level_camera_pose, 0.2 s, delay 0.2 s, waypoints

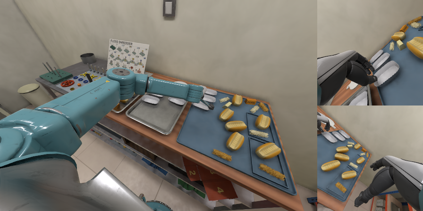R 460 222 97, 0 100 0, 52 0 85, 96, tips 15 -12 123, 21 106 124, 4 106 125. L 240 411 476, 18 94 29, -49 34 -80, 14, tips 15 -32 125, 21 -61 125, 4 -62 125. Base. Head 32 44. Camera 494, 0 69 72, 100 0 0
R615556274500600500552500585096t500500500i500500500m500500500 L560603369518594529451534420014t500500500i500500500m500500500 B500500500 E500500

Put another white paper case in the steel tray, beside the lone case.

L564615366518594530451535420005t500494500i500504500m501505500 E499500
